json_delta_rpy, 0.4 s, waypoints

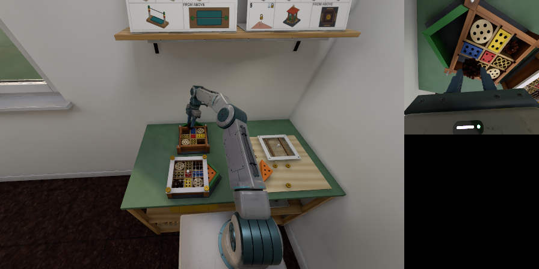R 724 170 140, -13 24 -96, -88 -47 0, 38. Base. Camera 4 145 771, 69 -5 -72, -7 -100 0

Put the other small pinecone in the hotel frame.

{"arm": {"position": {"x": 5.7, "y": 33.7, "z": -11.9}, "rotation": {"roll": 0.0, "pitch": 0.0, "yaw": 2.0}, "grip": 0.25}, "base": {"forward": 0.2, "left": 0.0, "turn_left": 0.0}}
